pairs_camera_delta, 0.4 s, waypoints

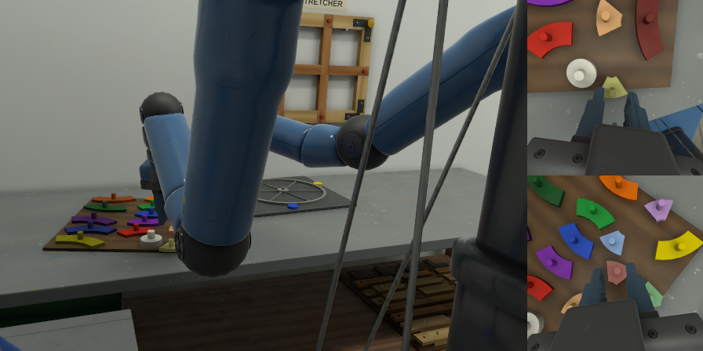R -173 35 1124, -45 71 54, 63 -17 76, 28. L -186 86 941, 0 89 45, 99 8 -15, 28. Base. Camera 409, 4 -97 -26

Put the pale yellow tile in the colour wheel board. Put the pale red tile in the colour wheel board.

R: position x=-7 y=-2 z=+4 rotation rx=+1.0 ry=-0.3 rz=+1.2 | L: position x=+0 y=+0 z=+0 rotation rx=+0.0 ry=-0.1 rz=+0.0 | base forward=+0 left=+0 turn_left=+0.0
